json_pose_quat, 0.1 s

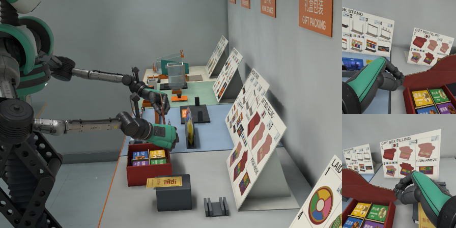R 512 -196 182, 12 76 -64, 99 -16 0, 0, tips 14 41 124, 24 50 125, 6 50 125, -9 41 61, -21 40 55. L 518 180 182, 9 -76 -64, -99 -12 0, 0, tips 14 -39 124, 23 -47 124, 6 -49 125, -10 -41 61, -21 -40 55. Base. Camera 426 -1728 697, 6 96 -26, 99 -8 -6
{"right": {"position": [0.512, -0.196, 0.182], "rotation": [0.274, -0.689, -0.589, -0.322], "gripper": 0.000, "thumb": [0.014, 0.041, 0.124], "index": [0.024, 0.050, 0.125], "middle": [0.006, 0.050, 0.125], "ring": [-0.009, 0.041, 0.061], "little": [-0.021, 0.040, 0.055]}, "left": {"position": [0.518, 0.180, 0.182], "rotation": [0.282, 0.679, -0.599, 0.318], "gripper": 0.000, "thumb": [0.014, -0.039, 0.124], "index": [0.023, -0.047, 0.124], "middle": [0.006, -0.049, 0.125], "ring": [-0.010, -0.041, 0.061], "little": [-0.021, -0.040, 0.055]}, "base": [0.000, 0.000, 0.000]}

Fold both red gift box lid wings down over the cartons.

{"right": {"position": [0.496, -0.188, 0.182], "rotation": [0.276, -0.688, -0.589, -0.322], "thumb": [0.016, 0.048, 0.121], "index": [0.023, 0.046, 0.124], "middle": [0.006, 0.045, 0.123], "ring": [-0.010, 0.042, 0.060]}, "left": {"position": [0.502, 0.172, 0.183], "rotation": [0.283, 0.678, -0.600, 0.318], "thumb": [0.015, -0.044, 0.123], "index": [0.024, -0.049, 0.125]}}
